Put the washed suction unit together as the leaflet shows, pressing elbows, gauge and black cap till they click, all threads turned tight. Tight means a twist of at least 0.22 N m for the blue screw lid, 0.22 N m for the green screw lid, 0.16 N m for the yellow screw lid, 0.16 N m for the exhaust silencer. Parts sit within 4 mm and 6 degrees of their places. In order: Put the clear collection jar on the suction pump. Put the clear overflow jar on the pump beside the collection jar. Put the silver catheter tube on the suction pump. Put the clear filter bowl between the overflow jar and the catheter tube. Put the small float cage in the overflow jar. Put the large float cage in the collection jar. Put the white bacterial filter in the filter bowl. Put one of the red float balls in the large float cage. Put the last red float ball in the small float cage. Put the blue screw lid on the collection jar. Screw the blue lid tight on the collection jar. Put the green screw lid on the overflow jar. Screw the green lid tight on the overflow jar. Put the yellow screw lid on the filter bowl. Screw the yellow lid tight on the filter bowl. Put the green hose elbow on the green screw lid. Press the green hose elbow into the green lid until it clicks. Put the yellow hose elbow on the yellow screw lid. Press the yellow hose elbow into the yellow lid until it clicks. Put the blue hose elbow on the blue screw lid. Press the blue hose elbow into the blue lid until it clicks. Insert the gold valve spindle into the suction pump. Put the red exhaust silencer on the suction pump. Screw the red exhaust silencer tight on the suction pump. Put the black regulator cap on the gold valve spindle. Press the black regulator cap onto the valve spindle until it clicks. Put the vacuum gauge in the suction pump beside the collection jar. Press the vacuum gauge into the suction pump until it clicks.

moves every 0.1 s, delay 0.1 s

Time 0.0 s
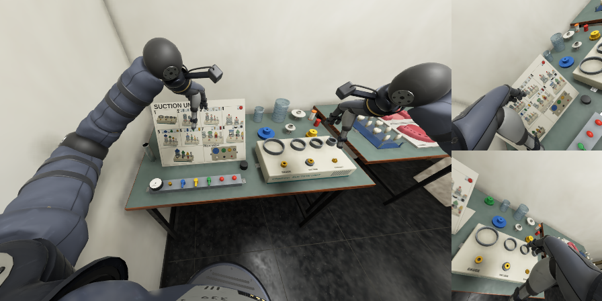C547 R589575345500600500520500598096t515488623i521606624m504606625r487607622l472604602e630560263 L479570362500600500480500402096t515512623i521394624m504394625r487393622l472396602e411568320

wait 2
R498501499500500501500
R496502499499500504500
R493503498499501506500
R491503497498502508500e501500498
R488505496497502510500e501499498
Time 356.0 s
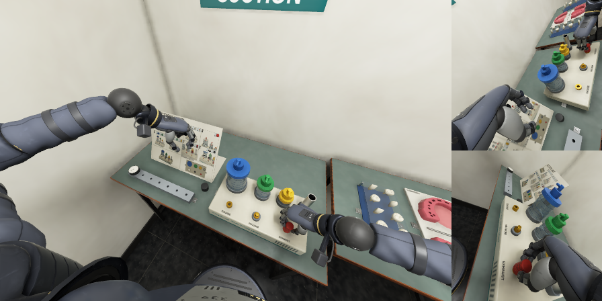C547 R560646296500600499446501584019t516528624i524562625m506563625r490543556l478542551e637568236 L463595349500600500412500452026t515474624i524433625m506433626r490460566l479461560e377552292

R501502500500550500500e486536517
R501502500500553500500
R501502499500554499500
R501502499500550499500e467546528
R500502499500536499500t502525492
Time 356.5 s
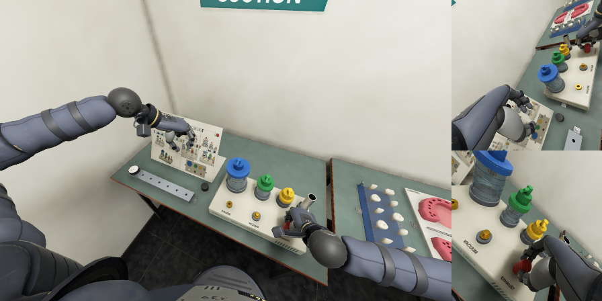C547 R560646296499600500533500594019t516528624i524563626m506563625r490543556l478542551e628588245 L463595349500600500412500452026t515474624i524433625m506433626r490460566l479461560e377552292

R500502499499523499500
R501502499499518499500
R500502499499517500500t503524492i498485495m500489496e486512509
R499502499500516500500t502523492e492492528
R499503498500516500500t502522493i498486495m500490496e496470549
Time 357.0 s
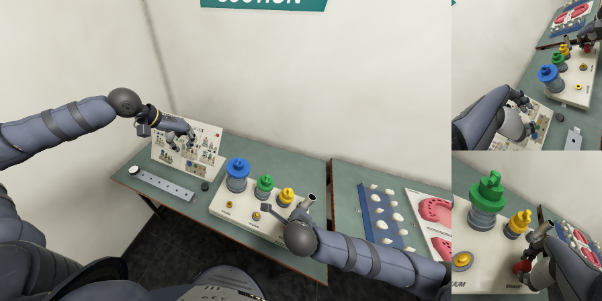C547 R560646296500600500573500568019t516528624i524562626m506563625r490543556l478542551e618599252 L463595349500600500412500452026t515474624i524433625m506433626r490460566l479461560e377552292

R500503499499521500500e492457561
R501502499498529500500t503521493m499489496e483458558
R501502498499525499500e484473539
R501502498499513499500t503523493
hold
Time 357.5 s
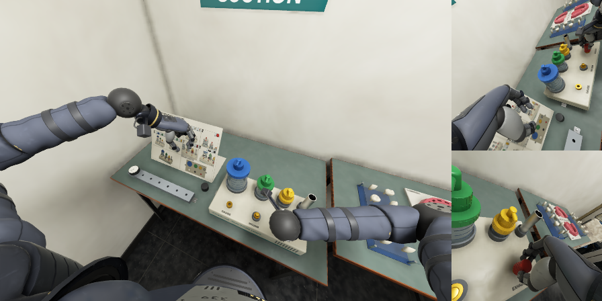C547 R561646296500600501594500535019t516529624i525562625m506564625r490543556l478542551e613582277 L463595349500600500412500452026t515474624i524433625m506433626r490460566l479461560e377552292

hold
Rt502522493
R500501499t501511497i498494498m500495498
Rt499500500i500501500m500501500
Rt500498500i500502500m500502500
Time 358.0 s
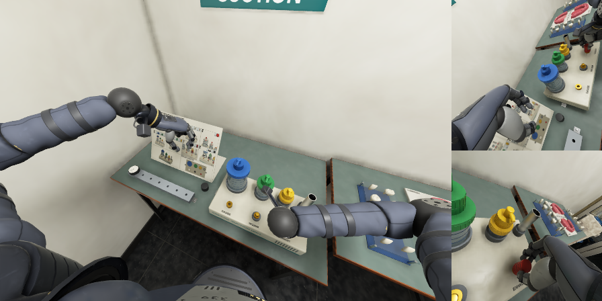C547 R560646296500600500595500531020t516528624i525562625m506563625r490543556l478542551e613582278 L463595349500600500412500452026t515474624i524433625m506433626r490460566l479461560e377552292

R500501499500497500500t500497500i500502500m500503500
R500500499500487500500t500497500i500503500m500504500e504490501
R500500499500474500500t499493500i500510500m500508500r500499502l500499502
R500500500500462500500i499511499m500507500r500499504l501498503
R500500500500455500500t499496500i499507500m500505500r500497505l501498505e522470489
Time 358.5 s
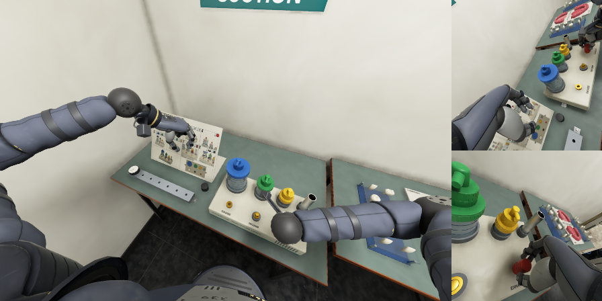C547 R560646296500600500587500550030t516523625i525568626m506569625r490542556l478542551e615578278 L463595349500600500412500452026t515474624i524433625m506433626r490460566l479461560e377552292

R500499499500453500500i499502500r500499506l500499503e528471478
R500499499500452501500i499499500e535483455
R500500499500452501500r500501503l500500502e538490440
R501500500501451500500r500500502e532487440
R501499500501451500500r500500502e524482448
